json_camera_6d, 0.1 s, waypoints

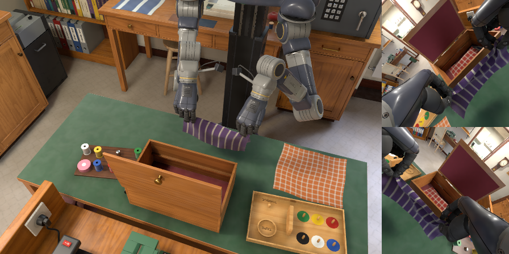R 1 -27 1127, 1 67 74, -12 74 -66, 0, tips 17 34 123, 23 52 124, 5 44 124, -10 43 56, -22 42 51. L 179 18 1083, 2 67 74, 54 -63 56, 0, tips 16 -35 123, 23 -44 123, 5 -44 124, -10 -43 56, -22 -42 51. Base. Camera 1040, -2 -67 -75
{"right": {"position": [0.001, -0.027, 1.127], "rotation": [0.992, 0.082, -0.091, -0.122, 0.740, -0.661], "gripper": 0.000, "thumb": [0.017, 0.034, 0.123], "index": [0.023, 0.052, 0.124], "middle": [0.005, 0.044, 0.124], "ring": [-0.010, 0.043, 0.056], "little": [-0.022, 0.042, 0.051]}, "left": {"position": [0.179, 0.018, 1.083], "rotation": [-0.844, -0.390, 0.369, 0.537, -0.635, 0.556], "gripper": 0.000, "thumb": [0.016, -0.035, 0.123], "index": [0.023, -0.044, 0.123], "middle": [0.005, -0.044, 0.124], "ring": [-0.010, -0.043, 0.056], "little": [-0.022, -0.042, 0.051]}, "base": [0.000, 0.000, 0.000]}

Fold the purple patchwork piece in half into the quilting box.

{"right": {"position": [-0.049, -0.011, 1.101], "rotation": [0.995, 0.063, -0.079, -0.100, 0.742, -0.663], "gripper": 0.000, "thumb": [0.016, 0.040, 0.121], "index": [0.022, 0.050, 0.123], "middle": [0.005, 0.041, 0.121], "ring": [-0.010, 0.043, 0.056], "little": [-0.021, 0.041, 0.051]}, "left": {"position": [0.129, 0.034, 1.056], "rotation": [-0.854, -0.380, 0.356, 0.520, -0.642, 0.564], "gripper": 0.000, "thumb": [0.016, -0.043, 0.120], "index": [0.022, -0.040, 0.122], "middle": [0.005, -0.040, 0.122], "ring": [-0.010, -0.042, 0.056], "little": [-0.021, -0.041, 0.052]}, "base": [0.000, 0.000, 0.000]}
